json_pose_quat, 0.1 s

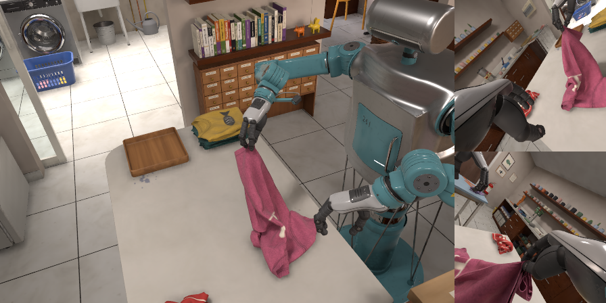R 558 -48 281, 32 22 -92, 76 52 39, 0, tips 18 46 122, 25 54 125, 4 52 123. L 502 308 272, 9 -5 -100, -87 49 -10, 46, tips 15 -16 124, 21 -77 125, 4 -78 125. Base. Camera 875 715 899, -24 -75 -61, -93 36 -7
{"right": {"position": [0.558, -0.048, 0.281], "rotation": [0.092, 0.458, 0.866, 0.178], "gripper": 0.000, "thumb": [0.018, 0.046, 0.122], "index": [0.025, 0.054, 0.125], "middle": [0.004, 0.052, 0.123]}, "left": {"position": [0.502, 0.308, 0.272], "rotation": [0.025, -0.505, 0.862, -0.043], "gripper": 0.046, "thumb": [0.015, -0.016, 0.124], "index": [0.021, -0.077, 0.125], "middle": [0.004, -0.078, 0.125]}, "base": [0.000, 0.000, 0.000]}

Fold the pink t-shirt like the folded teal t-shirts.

{"right": {"position": [0.558, -0.051, 0.283], "rotation": [0.093, 0.463, 0.863, 0.177], "thumb": [0.018, 0.067, 0.112], "index": [0.020, 0.037, 0.117], "middle": [0.005, 0.046, 0.120]}}
